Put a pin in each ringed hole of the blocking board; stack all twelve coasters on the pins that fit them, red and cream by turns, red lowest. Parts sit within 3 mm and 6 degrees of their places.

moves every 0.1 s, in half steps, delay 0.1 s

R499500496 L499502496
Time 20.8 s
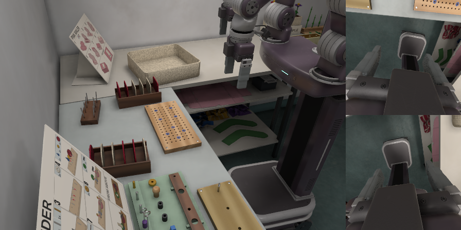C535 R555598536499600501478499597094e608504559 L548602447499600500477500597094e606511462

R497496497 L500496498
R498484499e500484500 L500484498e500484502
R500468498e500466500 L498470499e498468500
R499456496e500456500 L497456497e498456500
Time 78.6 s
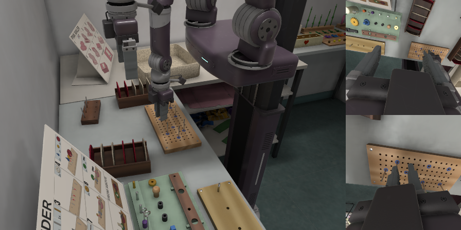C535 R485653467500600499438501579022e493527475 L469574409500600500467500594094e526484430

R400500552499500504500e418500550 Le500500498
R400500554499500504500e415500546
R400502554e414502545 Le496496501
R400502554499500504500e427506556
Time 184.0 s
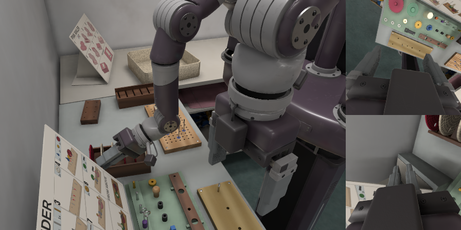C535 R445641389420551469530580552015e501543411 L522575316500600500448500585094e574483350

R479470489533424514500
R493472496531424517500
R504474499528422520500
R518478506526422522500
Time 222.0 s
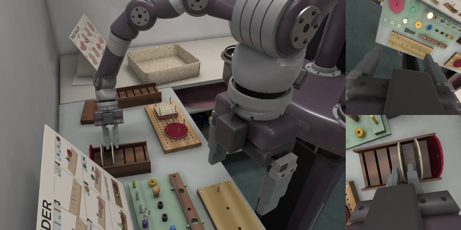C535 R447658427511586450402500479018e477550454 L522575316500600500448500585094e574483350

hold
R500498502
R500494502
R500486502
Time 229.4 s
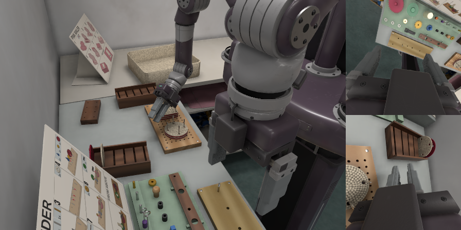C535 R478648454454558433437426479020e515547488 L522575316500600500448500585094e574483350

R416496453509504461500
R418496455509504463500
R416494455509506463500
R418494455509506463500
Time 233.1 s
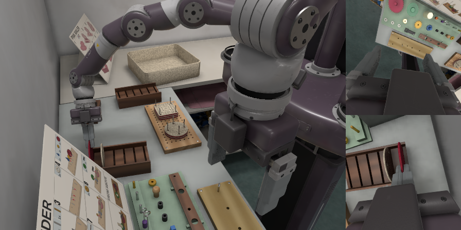C535 R429652424511586450402500479004e474557451 L522575316500600500448500585094e574483350

R504398501
R505400503
R507416504498500500500
R520450515496500509500
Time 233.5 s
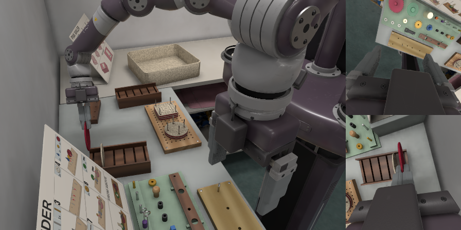C535 R429632424511586450402500479004e476539451 L522575316500600500448500585094e574483350

R536486526495498520500e532458519 Le497502497
R551508537491496529500
R561518544490496535500
R568524547491498537500
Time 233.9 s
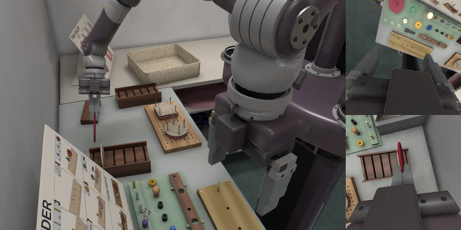C535 R437629429498584445404483478004e482529455 L522575316500600500448500585094e574483350

R568526547493498537500
R568524547493496537500
R565522545491496537500
R565522545489496538500
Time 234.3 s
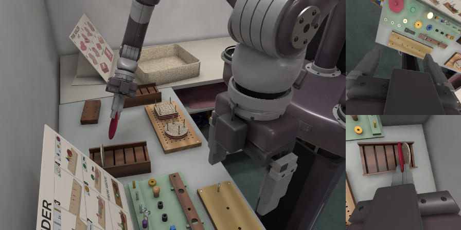C535 R451634438477576440413457479004e492527464 L522575316500600500448500585094e574483350

R567522545490496540500
R567522545491496539500
R567522545491496537500
R567522545489496538500
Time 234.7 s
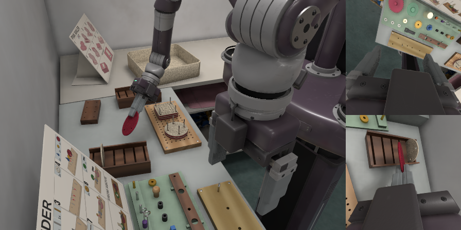C535 R465639447458562434429432481004e502534475 L522575316500600500448500585094e574483350

R567520543489496538500
R567520543491496537500
R569520544491496537500
R569520544491496537500
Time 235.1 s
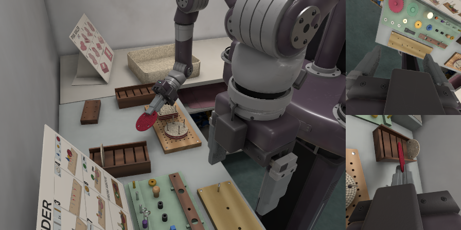C535 R478643456445544429450414486004e514547490 L522575316500600500448500585094e574483350

R569520544489496538500
R569518544489496538500
R569520544491496537500
R567522543490496535500
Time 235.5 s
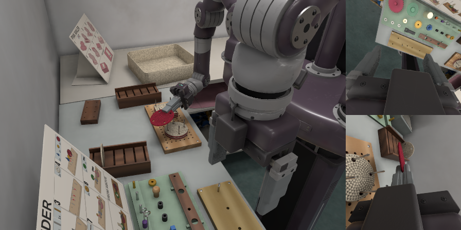C535 R493646465437521425476403493004e530564501 L522575316500600500448500585094e574483350

R561526538491496531500
R544526528493496522500
R527524516497498513500
R512516507
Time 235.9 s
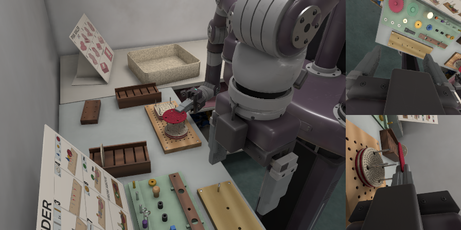C535 R504651471435504424497400498004e543580505 L522575316500600500448500585094e574483350

hold
hold
hold
R500502502
R500506502501500498500
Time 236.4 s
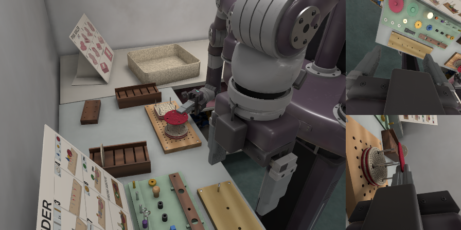C535 R505652472435503424497400498004e544583505 L522575316500600500448500585094e574483350

R500510500503500497500
R500512500503500497500
R500518500503500497500
R500524502
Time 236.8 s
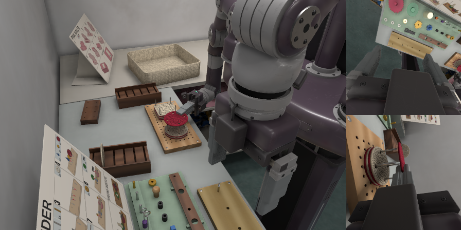C535 R504654471436505424496400496004e544584505 L522575316500600500448500585094e574483350

R500530502505500495500
R500534502508500492500
R500526502510500491500
R502516501507500494500
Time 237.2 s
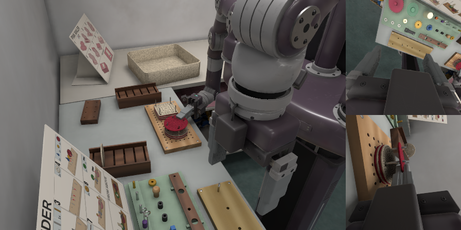C535 R504660471436511424492401493004e544587504 L522575316500600500448500585094e574483350

R502508501505500497500
hold
hold
R500500502498500500511
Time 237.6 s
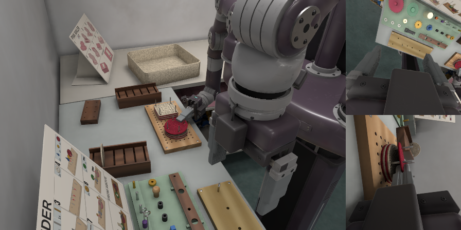C535 R504662471436515425490401489004e544586504 L522575316500600500448500585094e574483350

R502500501
R507500504500500500500
R515498509
R529498517
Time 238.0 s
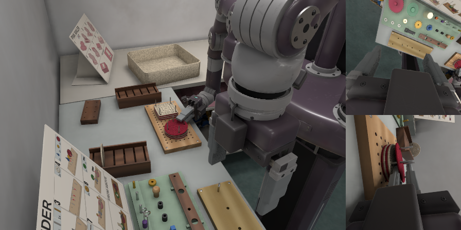C535 R505662471436515424490401489015e544586504 L522575316500600500448500585094e574483350

R541496525e533500502
R539490523e530494503
R527478518e519480503 Le498500499
R510454508500500498500
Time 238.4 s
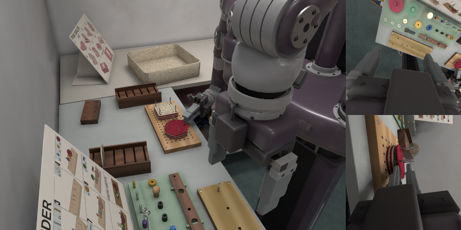C535 R512661475436515425490401489015e550586505 L522574316500600500448500585094e574483350

R491434496500500494505
R466436480504500483500
R446452468506502474500
R434476459506504467500
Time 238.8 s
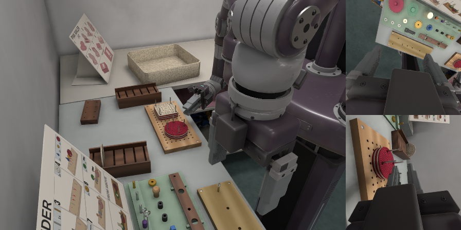C535 R510650474437520425484402487020e548571506 L522575316500600500448500585094e573483350

R429492456507504463500
R427500455509504461500
R429500456509504463500
R429500456509504463500
